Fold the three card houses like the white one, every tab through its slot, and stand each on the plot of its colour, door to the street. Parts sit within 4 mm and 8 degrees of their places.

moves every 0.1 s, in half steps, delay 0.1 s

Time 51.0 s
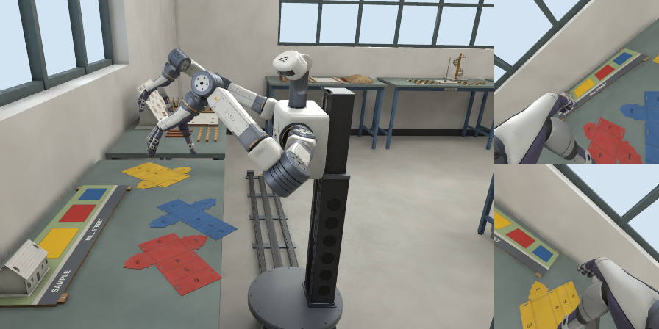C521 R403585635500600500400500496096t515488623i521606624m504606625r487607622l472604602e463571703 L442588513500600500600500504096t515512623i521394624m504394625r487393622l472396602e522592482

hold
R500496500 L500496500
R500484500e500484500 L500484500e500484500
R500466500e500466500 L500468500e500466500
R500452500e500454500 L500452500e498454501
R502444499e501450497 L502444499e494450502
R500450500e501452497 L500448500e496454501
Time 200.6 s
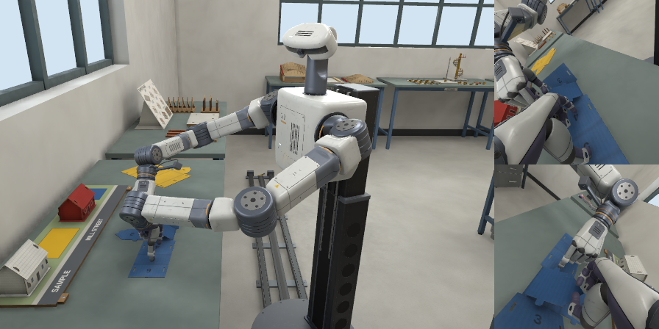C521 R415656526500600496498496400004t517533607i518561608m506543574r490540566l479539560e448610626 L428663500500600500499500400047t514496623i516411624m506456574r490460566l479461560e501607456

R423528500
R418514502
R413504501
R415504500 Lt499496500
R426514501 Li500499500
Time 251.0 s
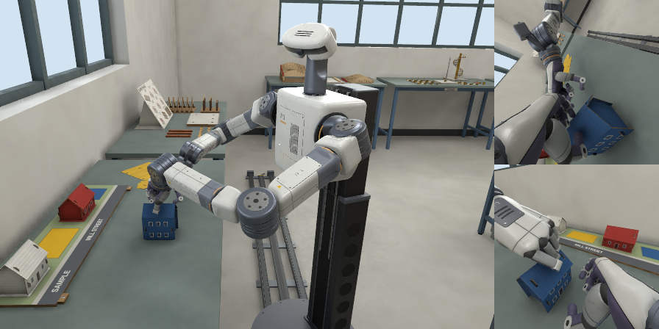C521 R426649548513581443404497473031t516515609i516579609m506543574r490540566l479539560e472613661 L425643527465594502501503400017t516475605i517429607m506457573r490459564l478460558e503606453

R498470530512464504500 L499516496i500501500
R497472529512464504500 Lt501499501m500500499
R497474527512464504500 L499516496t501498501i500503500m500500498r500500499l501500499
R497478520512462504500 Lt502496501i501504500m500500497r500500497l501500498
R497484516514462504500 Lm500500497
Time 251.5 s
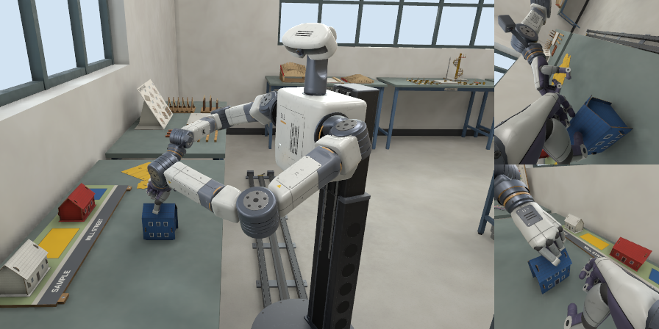C521 R426642557525587459417497444032t515515609i516579609m506543574r490540566l479539560e470600666 L424643527465594501501502400017t516475605i517429607m506457572r490459564l478460558e503606453

R499490509510470503500e486490490 Lm500500497r500500497l500500498
R499496503505484502500 Lm500500497r500500497l500500498
Lm500500497r500499498l500499498
Li500505499m500499498r500499498l500499498
hold
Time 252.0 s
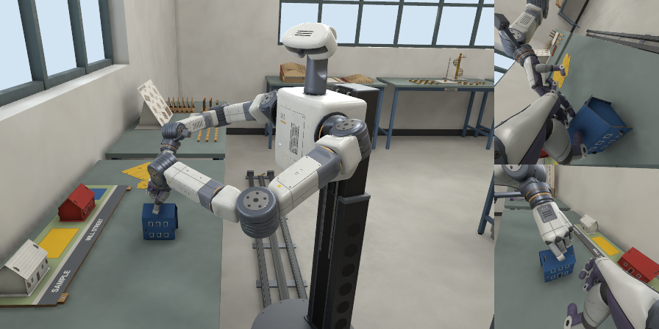C521 R427639559530591470430500428032t515515609i516579609m506543574r490540566l479539560e467598664 L424643526465594501501502400017t516474605i517428607m506456568r490459560l479460555e503606453

hold
L499516498
R496502499
hold
R496502499
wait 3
R499492490503486508500t500495508i500508513 L499506498t501499501i500502500
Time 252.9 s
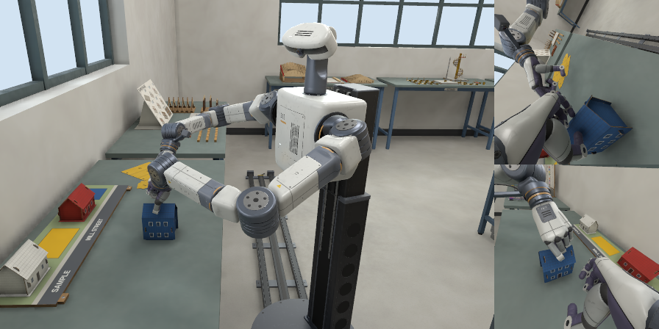C521 R426640559530591470430500428032t515515609i516579609m506543574r490540566l479539560e467598664 L425643526465594501501502400017t516474605i517428607m506456566r490458559l478459553e503606453

R498480477507472514500t500490514i500509515 L501494496t500501500i500501500
R498468465509466518500t500490513 L502474489t500502500i500498500
R500462458508466516500i500502504 L508454476502496499500t499503500i499496500e510474473
R502462451506464517500 L529454456503486497500t500505500i500497500m500501503r500500502l500501502
R502468446507464519500 L549468436504474494500t500504501m500501505r500500503l501502503
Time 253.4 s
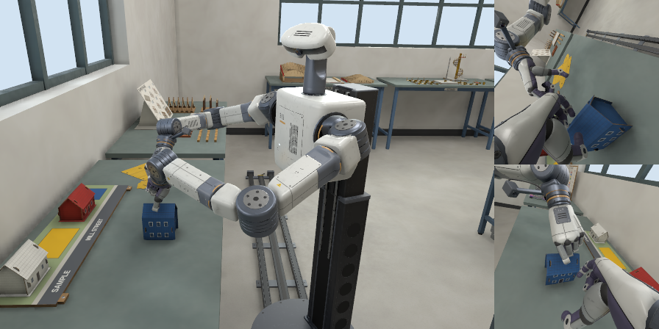C521 R426634554525595481447497415047t515504623i515589624m506543574r490540566l479539560e461599658 L425638524466594501502502400019t516476605i517427607m506456566r490458559l478459553e503603451

R503480442507466519500 L560478425506468494500t501503501m500500506r500500504
R501488438507466519500 L564478422506466494500t500502501l501501503
R503496437509466518500 L562478425506466492500m500500503r500500502l500500502
R505502441509466518500 L562478425506466492500r500500502l500500502
R504506446507466519500 L562480425506466492500
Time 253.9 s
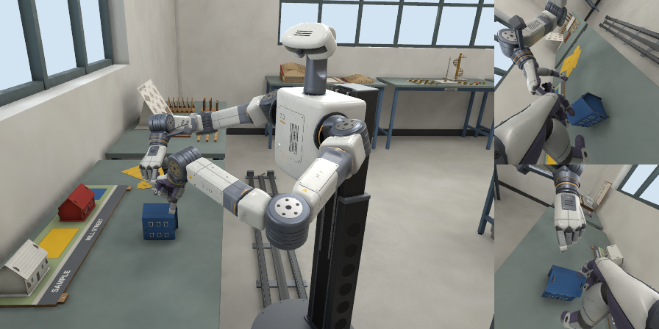C521 R426629539513599493477496403047t515504623i515589624m506543574r490540566l479539560e451602641 L440631506471596497529506404024t516480606i517426607m506456573r490459563l479461558e520601434

R503506450507466519500 L564480424506466492500r500500502l500500501e588476448
R502504459505474513500 L562478425506466492500r500501501
R503502471503484508500 L562476425506466492500r500501501
R502502487501494504500 L561478427506468492500
L562480425505466490500
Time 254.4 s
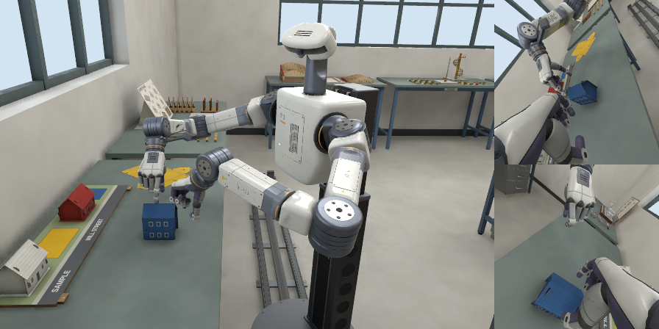C521 R426630528501600500502500400047t515504623i515589624m506543574r490540566l479539560e446602628 L457626486479598495556507418024t516480607i517426607m506457574r490459565l479461559e543595421

L560480425506466492500
L562478423507466491500
L562478423506466492500
L562478423506466492500
L561480427506468492500
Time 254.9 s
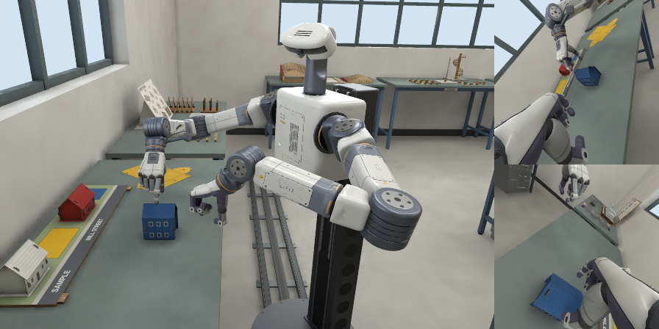C521 R426631527500600500502500400047t515504623i515589624m506543574r490540566l479539560e446602627 L473620467488599495579506439024t516480607i517426607m506457574r490460566l479461559e568587416

L560478425506468492500
L556480431506466492500
L550482438506466492500
L539486450506466492500
L527490463506468492500
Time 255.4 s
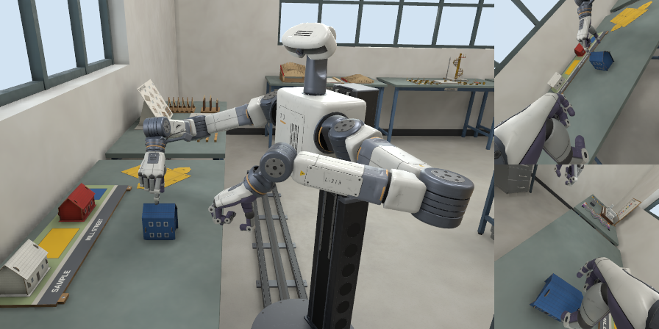C521 R426631527500600500502500400047t515504623i515589624m506543574r490540566l479539560e446602627 L487615450495600498593503463024t516480607i517426607m506457574r490460566l479461559e591576419

L514496480502480495500
hold
hold
hold
hold
hold
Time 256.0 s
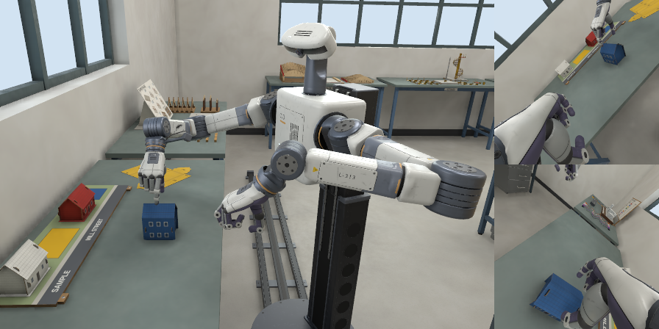C521 R426631527500600500502500400047t515504623i515589624m506543574r490540566l479539560e446602627 L492614444500600500598500480024t516480607i517426607m506457574r490460566l479461559e596573420

L503498501
R500498500
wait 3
Ri500501500m500500501
Rt500497501i501504501m499501510r500500503
Rt500491501i503508501m498509529r499499521l502496511
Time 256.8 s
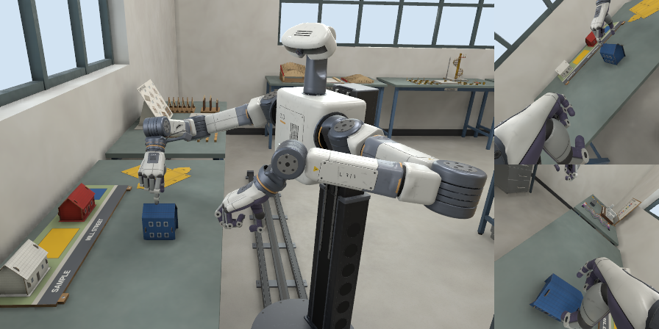C521 R426630527500600500502500400047t515504623i515589624m506543574r490540566l479539560e446602627 L493613444500600500598500480024t516480607i517426607m506457574r490460566l479461559e596573421

Rt500487500i505513500m498535546r497521548l499507536
Rt500488499i505512499m498554539r495556551l495538547
Rt500492499i503507499m500549521r498560533l491565530
Rm500531504r500542509l492555508
Rm500514500r502521498l499527496
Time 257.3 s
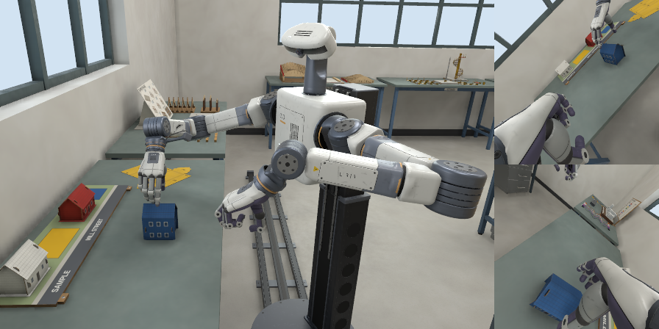C521 R426630527500600500502500400095t515489623i521606624m504592626r486585623l474572609e446602627 L493613444500600500598500480024t516480607i517426607m506457574r490460566l479461559e596573421

Rl501508497
Rm500503500r500506499l502503498
R500502500t500505501i500495501m500496499r500496500l500501500
R500512500
R502526499m500495500
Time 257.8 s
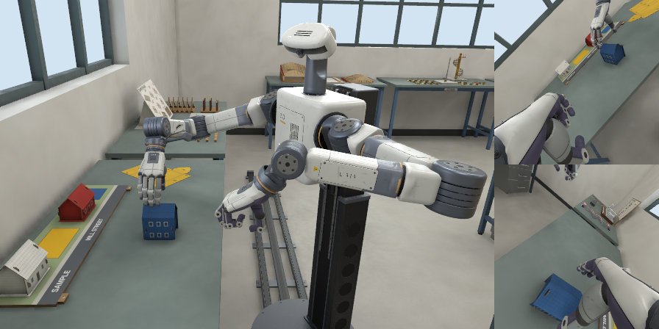C521 R426630527500600500502500400096t515489623i521604625m504605625r488605622l473601604e446602627 L493613444500600500598500480024t516480607i517426607m506457574r490460566l479461559e596573421

R502540499500498500500
R500550500e506512506
R500554500e508516506
R500552500
R502542499
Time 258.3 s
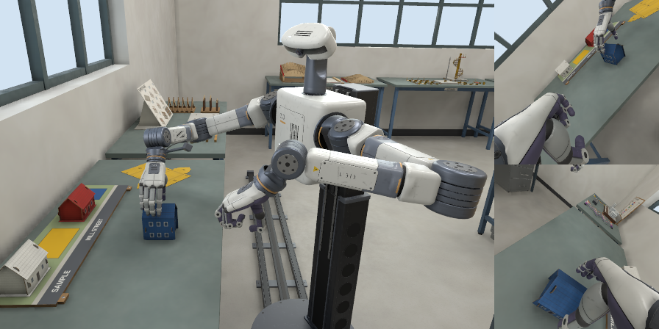C521 R426640527500600500503500400092t516493624i521600625m504600625r488601622l472601604e447606628 L493613444500600500598500480024t516480607i517426607m506457574r490460566l479461559e596573421

R500528500
R500512500
R500504500
hold
Rt499507500i500495500m500495500r500495500l500498501
hold
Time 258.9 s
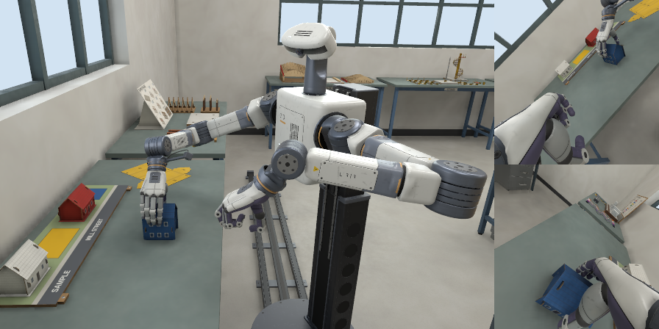C521 R427647527500600500503500400092t516493624i521600625m504600625r488601622l472601604e448608628 L493613444500600500598500480024t516480607i517426607m506457574r490460566l479461559e596573421

Rt500506500i500495500m500495500r500495500
Rt500506500i500495500m500495500r500495500l500499501
Rt500507500i500495500m500495500r500495500
Rt500507500i500495500m500495500r500495500l500498501
Rt500504500i500499500m500499500r500495500l501491503
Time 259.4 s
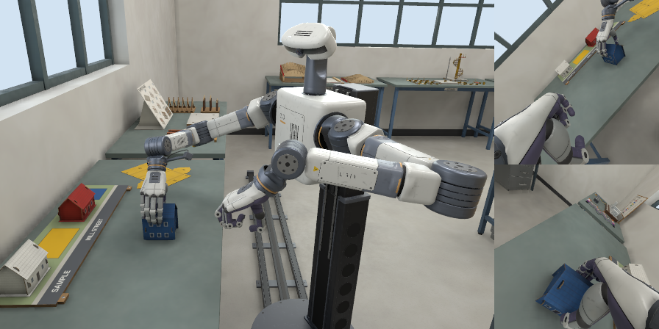C521 R427647527500600500503500400076t515502624i521593625m504593625r488593622l472598606e448608628 L493613444500600500598500480024t516480607i517426607m506457574r490460566l479461559e596573421

Rt500509501i500497501m500499500r500499500
Rt500514501i500495501m500498500l500495502
Rt500514501r500499500
Ri500493500m500496500l499502499
Rt499511500
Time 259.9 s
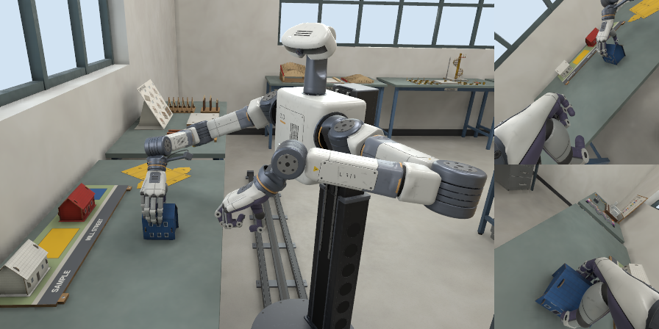C521 R427647527500600500503500400073t516504625i521592626m504593625r488592622l473589609e448608628 L493613444500600500598500480024t516480607i517426607m506457574r490460566l479461559e596573421

hold
hold
R500492500
R498480501
R496460506500504500500
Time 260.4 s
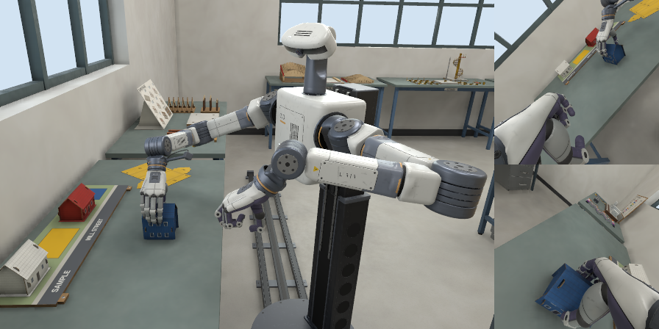C521 R427646527500600500503500400073t515504625i521592625m504592625r488592621l472589609e448608628 L493613444500600500598500480024t516480607i517426607m506457574r490460566l479461559e596573421

R488446515500512500500
R473452531500524500500
R460472548500532500500
R452488557500536500500
R451496560500538500500
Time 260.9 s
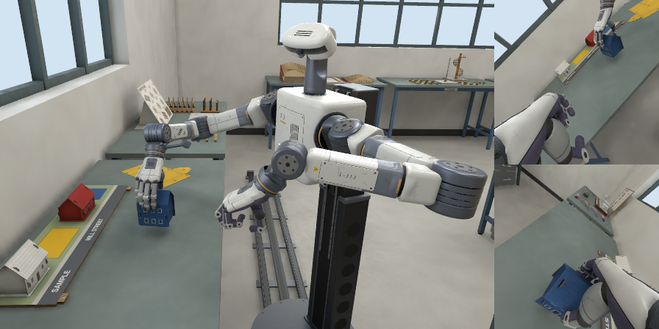C521 R422636533500600500488500401073t515504625i521592625m504592625r488592621l472589609e448604633 L493613444500600500598500480024t516480607i517426607m506457574r490460566l479461559e596573421

R451498558500538500500
R452500557501538502500
R451500558501538502500
R451500558499538503500e515484537
R449500560498538501500
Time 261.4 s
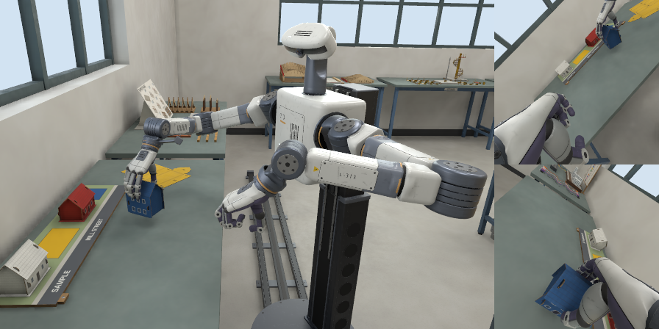C521 R409636548499600500456500410073t515504625i521592625m504592625r488592621l472589609e452601644 L493613444500600500598500480024t516480607i517426607m506457574r490460566l479461559e596573421

R451500560500538500500
R451498558500538500500
R452500557500538500500 L500500500
R451500560501536502500
R451500558501536502500
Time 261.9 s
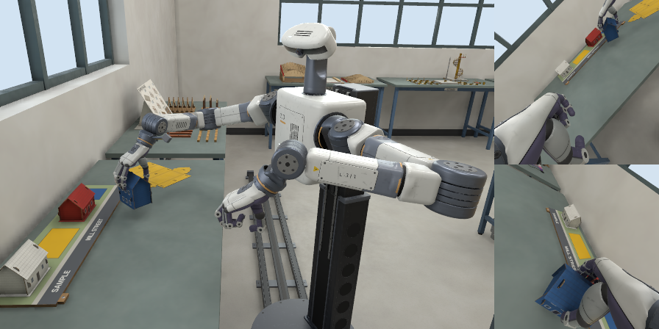C521 R397635562499600499431499428073t515504625i521592625m504592625r488592621l472589609e456598651 L493613444500600500598500480024t516480607i517426607m506457574r490460566l479461559e596573421

R451498558501538502500
R451500558500538500500
R451500558500538500500
R451500558500538500500
R451498558501538502500
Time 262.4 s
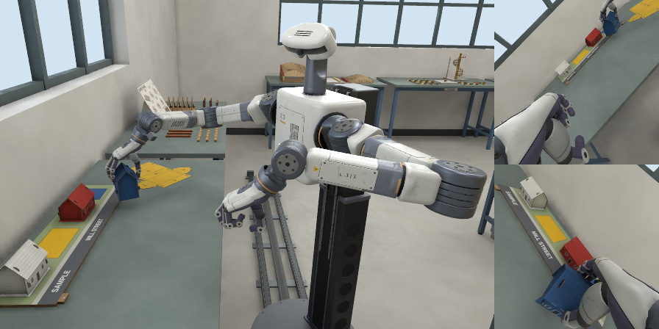C521 R383636578499600500409499458073t515504625i521592625m504592625r488592621l472589609e457597654 L493613444500600500598500480024t516480607i517426607m506457574r490460566l479461559e596573421

R451498558501538502500
R447500555501538502500e490494491
R445502547500534500500
R438504541500522500500
R433506532
